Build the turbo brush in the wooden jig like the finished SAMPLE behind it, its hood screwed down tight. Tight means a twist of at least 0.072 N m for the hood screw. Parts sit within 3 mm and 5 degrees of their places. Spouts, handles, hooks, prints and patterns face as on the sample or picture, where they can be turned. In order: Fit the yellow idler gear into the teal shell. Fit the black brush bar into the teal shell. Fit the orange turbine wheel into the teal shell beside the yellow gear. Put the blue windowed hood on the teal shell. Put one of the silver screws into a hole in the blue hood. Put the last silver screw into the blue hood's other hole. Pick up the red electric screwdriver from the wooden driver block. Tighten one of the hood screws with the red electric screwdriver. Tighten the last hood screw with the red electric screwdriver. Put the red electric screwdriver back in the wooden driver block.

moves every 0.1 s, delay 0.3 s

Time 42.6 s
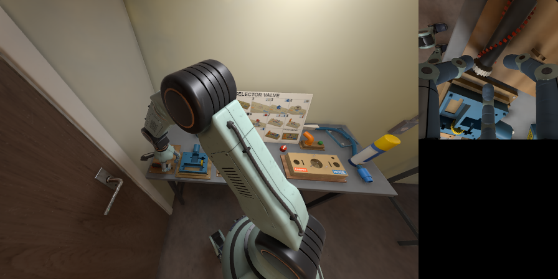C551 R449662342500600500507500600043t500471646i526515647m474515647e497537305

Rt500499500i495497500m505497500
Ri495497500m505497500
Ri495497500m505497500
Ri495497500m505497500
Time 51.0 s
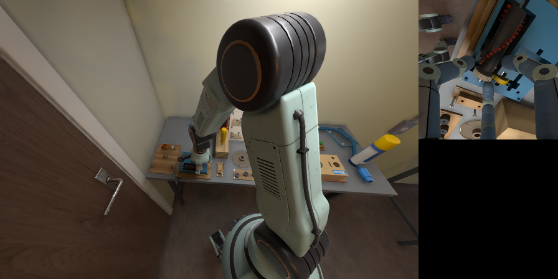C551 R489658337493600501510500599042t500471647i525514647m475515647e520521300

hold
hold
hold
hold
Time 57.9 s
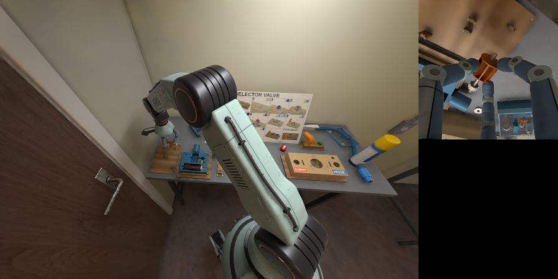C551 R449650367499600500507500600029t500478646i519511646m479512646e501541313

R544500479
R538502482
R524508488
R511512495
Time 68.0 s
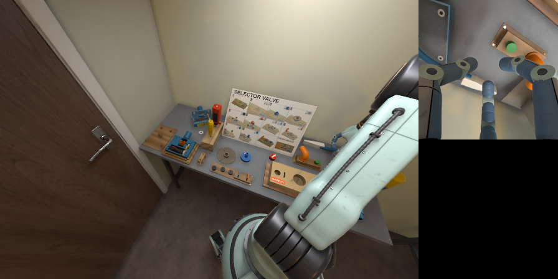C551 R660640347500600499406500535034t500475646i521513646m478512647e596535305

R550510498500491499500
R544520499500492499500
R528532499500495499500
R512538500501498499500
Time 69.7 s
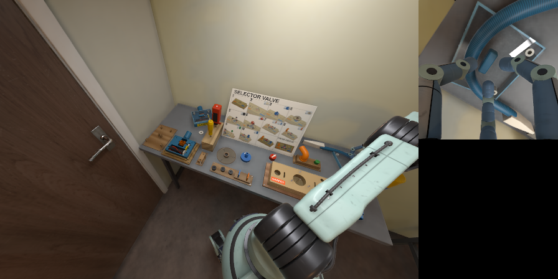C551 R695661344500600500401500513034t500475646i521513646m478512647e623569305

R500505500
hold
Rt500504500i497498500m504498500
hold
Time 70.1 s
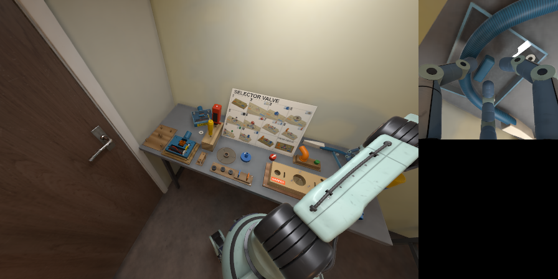C551 R695665344500600500401500513034t500475646i521513646m478513646e623570306

Rt500504500
Rt500499500i497498500m504498500
Ri497498500m503498500
Rm503498500
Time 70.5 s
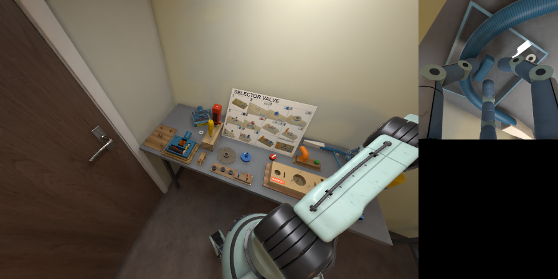C551 R695665344500600500401500513028t500478646i519511646m481511646e623571306

Ri497498500
Rt500503499i498499499m503498499
Rt500506498i495497497m505497497
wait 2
Ri497498499
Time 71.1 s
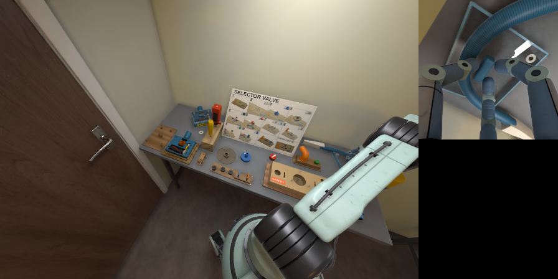C551 R695665344500600500401500513022t500478646i515509646m485509646e623571306

R500501500
R500500500m502497499
R500493500i498498499
R500485500
R500480500
R500483500
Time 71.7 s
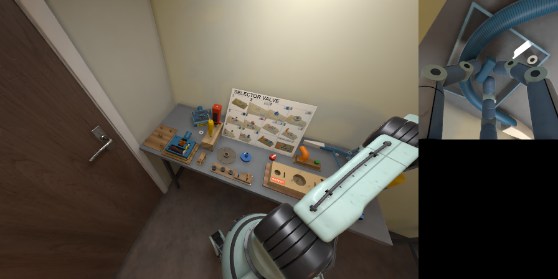C551 R694666344500600500401500513017t500481645i513508644m488508644e623570306

R500490500
hold
R500501500
hold
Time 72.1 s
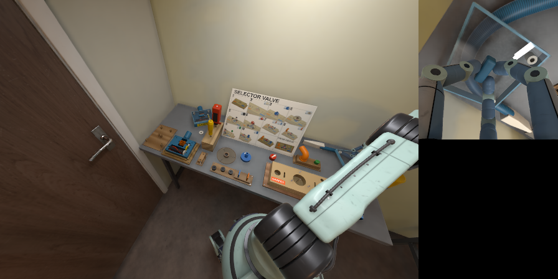C551 R694659344500600500401500513017t500481645i513508644m488508645e622567305

hold
hold
R500491500t500504499i499497499
R500481500
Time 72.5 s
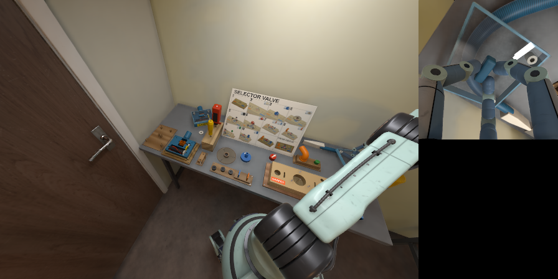C551 R694658344500600500401500513017t500481645i513508644m488508645e622567305

R500472500
R498469500500501500500
R490470499500503500500i497498499m503498499
R480474498500504500500
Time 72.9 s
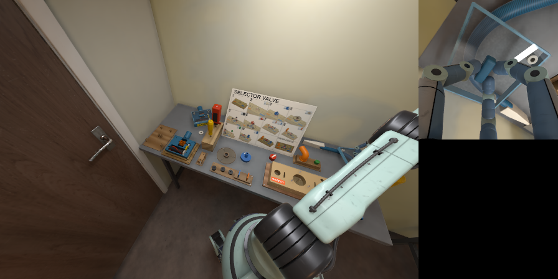C551 R694653344500600500401500513016t500481646i513508644m488508645e621565305

R465481498500507500500
R453488497500510501500
R447491496499511501500
R446492496499511501500
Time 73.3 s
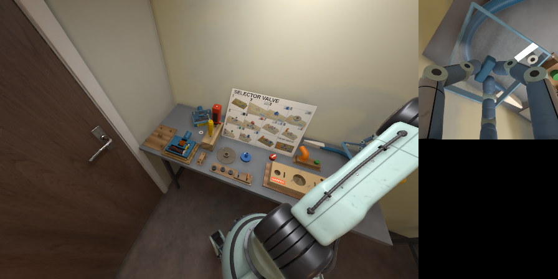C551 R688641343501600500402501518016t500481646i513508645m488508645e616555303

R447494495500511500500
R446496493500511500500
R447497492500511501500
R446498491500511501500
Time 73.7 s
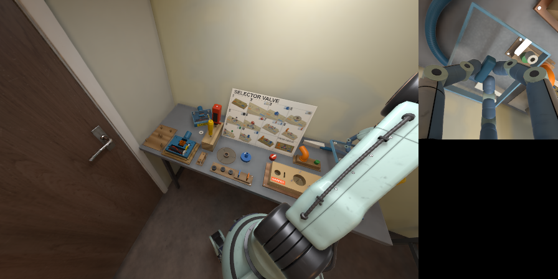C551 R665637341501600500406500534016t500481646i512508645m488508645e600537302

R447499490499511501500
R447499490499511501500
R447500493500511501500
R446501495500511501500
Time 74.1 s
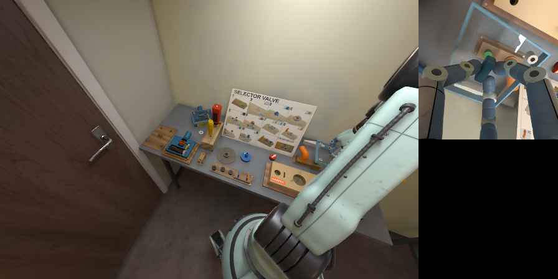C551 R642636338501600500413501549016t500481646i512508645m488508645e584524298

R446501496500511501500
R447501498500511501500
R447501500500511501500
R446501502500511501500
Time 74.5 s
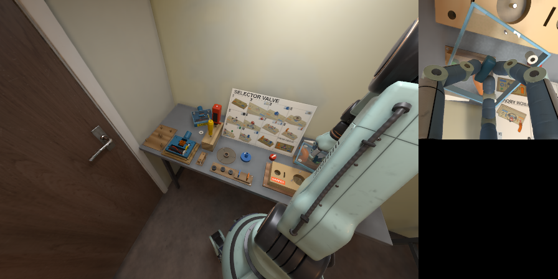C551 R618636335501600500423501563016t500481646i512508645m488508645e570516294

R446501502500511501500
R447501502500511501500
R446502502500511501500
R447502503500511501500
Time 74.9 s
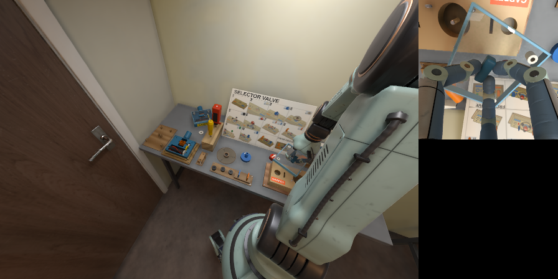C551 R595637335501600500434501575016t500481646i512508645m488508645e557512288

R447501503500511501500
R446501503500511501500
R446501503501511502500
R446502503501511502500
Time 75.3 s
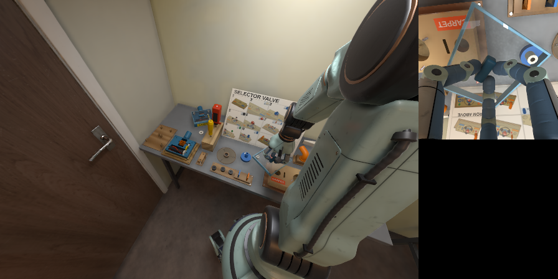C551 R571638336501600499448501586016t500481646i512508645m488508645e548510283

R446501503500511501500
R446501503500511501500
R446501503500511501500
R445502503500511502500
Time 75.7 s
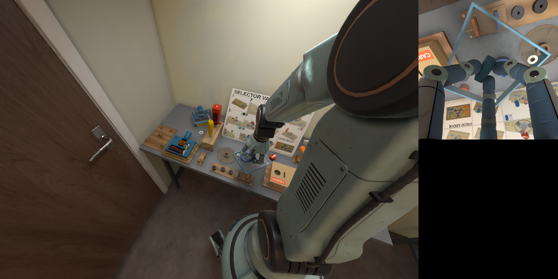C551 R547638336501600500464500593016t500481646i512508645m488508645e543509280

R445502503500511502500
R446501504500511501500
R445501504500511501500
R445502504500511501500
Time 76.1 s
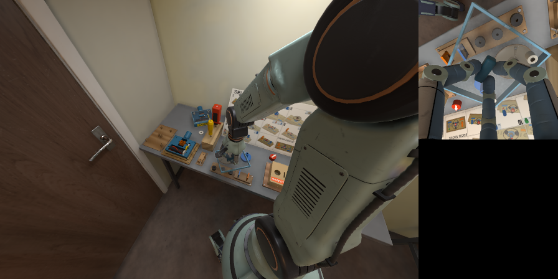C551 R524639337501600500480500598016t500481646i512508645m488508645e539510282

R445503507500511501500
R447503512500512501500
R449503521500512502500
R453504528500512501500
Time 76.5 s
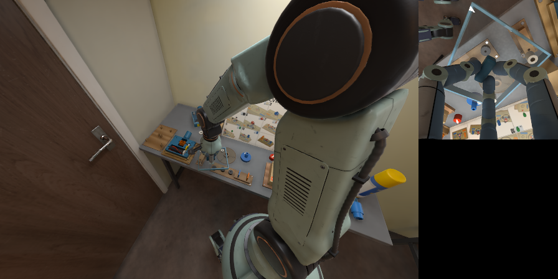C551 R500640338501600500497500600016t500481646i512508645m488508645e532513287

R457505534500511501500
R461506539500511501500
R465506542500511501500
R466507542501510501500
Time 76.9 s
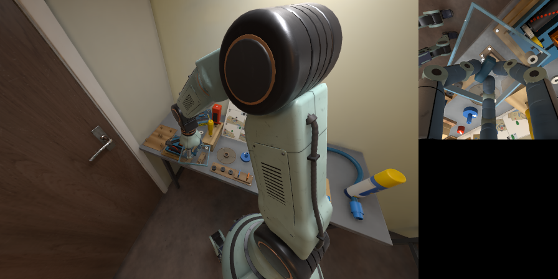C551 R479641348501600500515500599016t500481646i512508645m488508645e521519296

R470511538501509501500
R475515531500508500500
R485517519500505500500
R495516507
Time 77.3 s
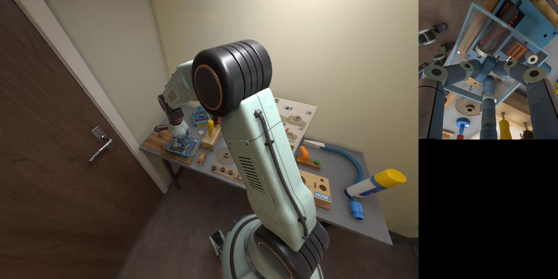C551 R463644365500600500531500595016t500481646i512508645m488508645e510531308

R500510501
hold
R500501500
hold
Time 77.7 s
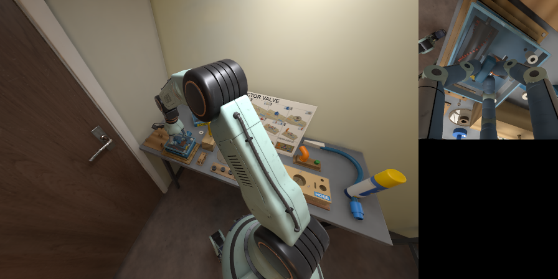C551 R458651371500600499536501593016t500481646i512508645m488508645e504541315

R500500500
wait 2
R500502500499501500500
R499505500498502499500
R499505501
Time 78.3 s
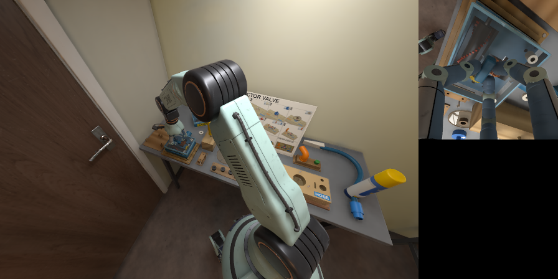C551 R458652372500600499536500593016t500481646i512508645m488508645e504541316

R499505501499501499500
R500504500
R501504500m503496499
R501504500
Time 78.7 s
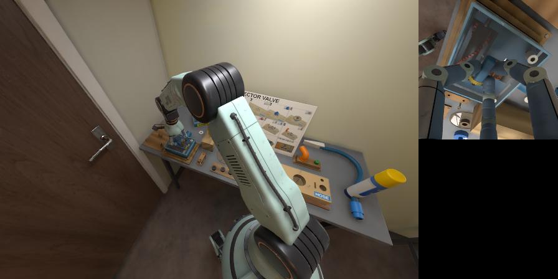C551 R458653372501600498538502592016t500481646i512508645m488508645e503543317

R500503500
R500502500
hold
hold
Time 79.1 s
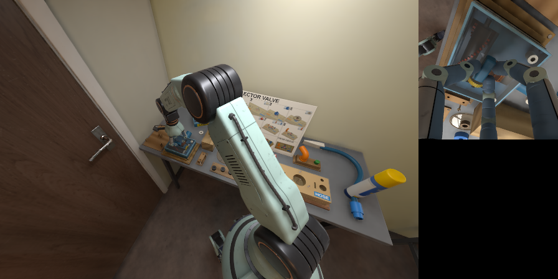C551 R458655372502600497539502592015t500481646i512508644m489507645e503544317

Rt500504499m503497498
Rt500502499i500499500m500499499
Rt500498500i505502501m494502500
Rt500496501i508504502m491504502
Rt500495501i509504502m490504502
Ri507504502
Ri506503502m495503501
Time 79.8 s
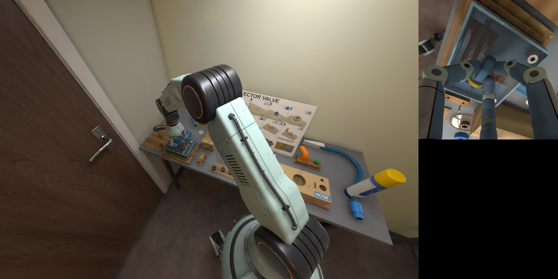C551 R458655372501600497539502592017t500480646i513508645m488508645e503544318

R499500500
R499499500t500501500i505503502
R500499500
Rm501500500
